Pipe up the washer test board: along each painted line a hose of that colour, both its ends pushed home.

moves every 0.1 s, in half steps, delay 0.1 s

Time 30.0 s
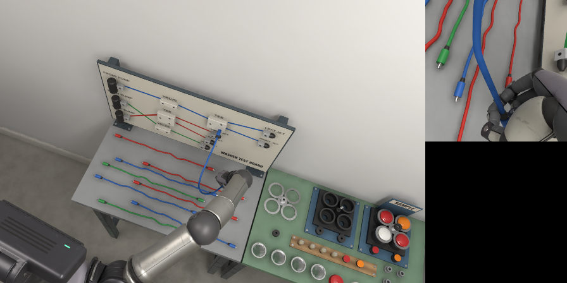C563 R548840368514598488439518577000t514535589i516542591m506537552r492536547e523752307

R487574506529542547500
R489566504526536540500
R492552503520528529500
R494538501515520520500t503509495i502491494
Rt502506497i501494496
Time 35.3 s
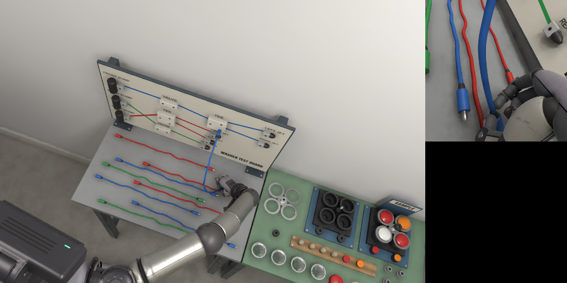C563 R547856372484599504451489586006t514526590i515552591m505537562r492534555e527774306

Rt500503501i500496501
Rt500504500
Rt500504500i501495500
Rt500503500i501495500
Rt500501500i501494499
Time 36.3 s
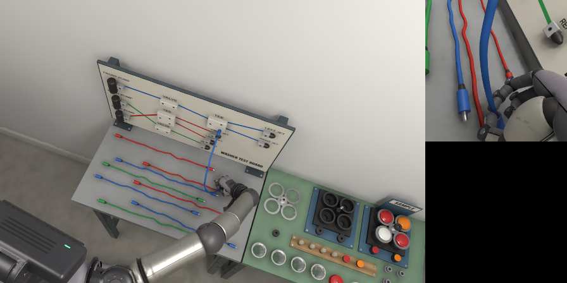C563 R547855372484599504451489586000t515530590i517545592m505537560r492534553e527774306

Rr500500498
Rm500500497r500500498
Rr500500498
Rm500500497r500500498
R498496498500498498500t501512493i501488492r500500498
R499486496498494498500t502514492i502487491m500500498r500500498
R501472492495488493500i502486491m500501498r500501498
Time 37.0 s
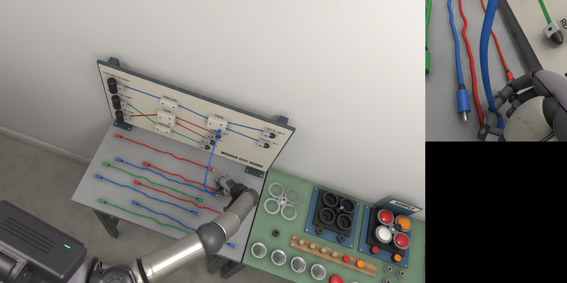C563 R547855372484599504450489586000t515531590i517545592m505537555r492534549e527773306

R502448486486478488500
R503426480479468479500
R504406474470460469500r500501499
R504392470465454461500
R505388468462452454500
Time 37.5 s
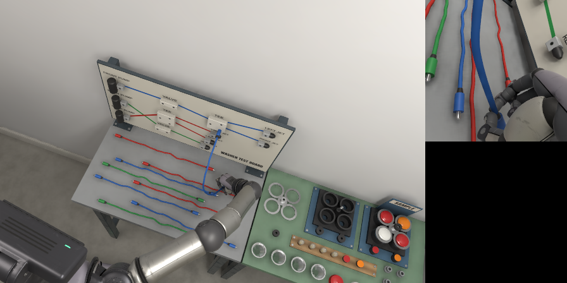C563 R548844369496599491435504576000t515531590i516545592m505538553r492535547e525762308

R507388469461452450500r500501499e448394527
R506394471463452446500e439398529
R507400477466452442500
R508408485468454441500
R513414496473456439500
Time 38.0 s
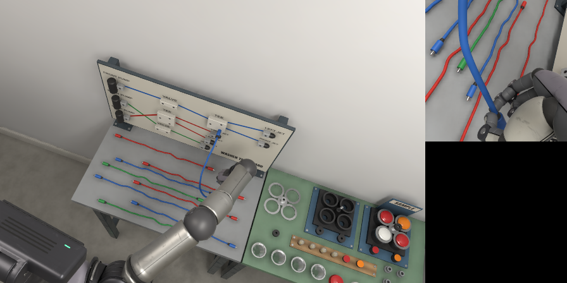C563 R550824363535590473424544547000t515531590i516545592m505538553r492536546e514742313

R519422507477456436500
R526426518481456435500
R534422529488456433500
R543414539495454435500
R554404544501452437500
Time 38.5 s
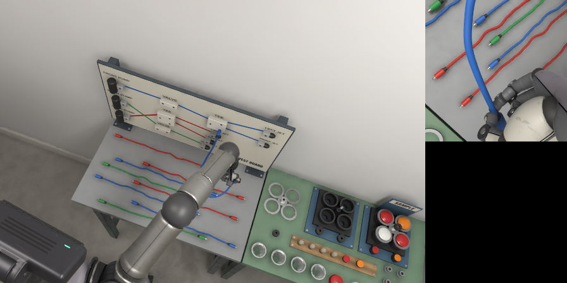C563 R557809366575562479441578519000t515531590i516545592m505538553r492536546e500732318

R562398548505452440500
R561410549506456446500
R555432551507464454500
R542458543507472467500
R527478534505480477500
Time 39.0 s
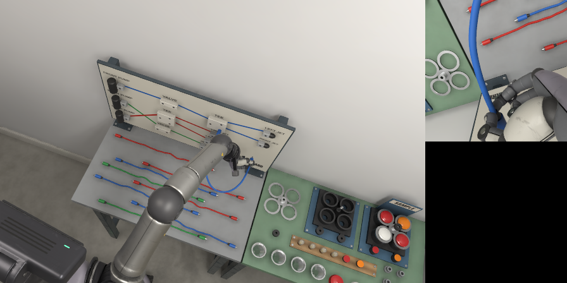C563 R569791376595531505469595508000t515531590i516545592m505538553r492536546e494729319

R515490520
hold
hold
hold
hold
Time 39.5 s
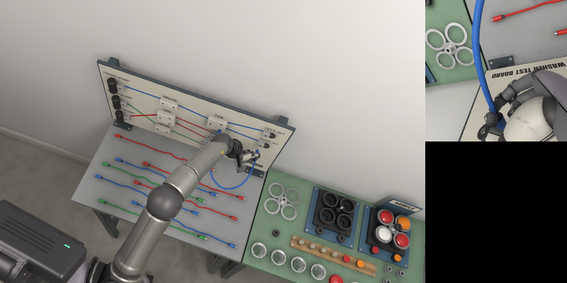C563 R572790380596524513475597508000t515531590i516545592m505538553r492536546e494730320

R499498504504508501500
R503498508508514501500
R504498513508514501500
R504498515
R502498512
R502498512
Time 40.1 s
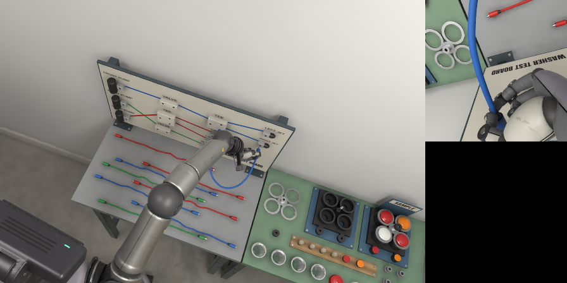C563 R573790382597524507475596513000t515531590i516545592m505538553r492536546e494733323

R500498512
R500500512
R498500512
R498500512
R498500512
